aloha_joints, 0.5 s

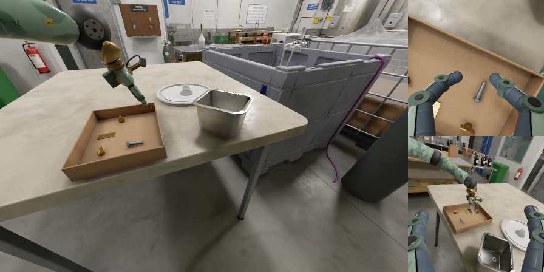R joints 51 19 -9 91 113 -92 29, 398 -51 424, -18 98 -9, 93 20 32, 83, tips 0 -49 96, 0 49 97. L joints 21 74 -34 101 -110 60 -94, 378 352 128, 34 -8 -94, -41 -91 -7, 24, tips 0 18 96, 0 -17 96. Torso joints 570. Camera 109 38 293, 72 34 -60, 42 -91 0
[0.369, 1.290, -0.594, 1.763, -1.926, 1.047, -1.639, 0.29, 0.000, 0.018, 0.096, 0.000, -0.017, 0.096, 0.897, 0.331, -0.161, 1.583, 1.977, -1.602, 0.502, 1.00, 0.000, -0.049, 0.096, 0.000, 0.049, 0.097, 0.570]

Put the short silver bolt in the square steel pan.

[0.076, 1.591, -0.688, 1.849, -1.730, 0.636, -1.896, 0.29, 0.000, 0.018, 0.097, 0.000, -0.018, 0.096, 0.899, 0.331, -0.161, 1.579, 1.977, -1.603, 0.500, 1.00, 0.000, -0.049, 0.096, 0.000, 0.049, 0.097, 0.570]
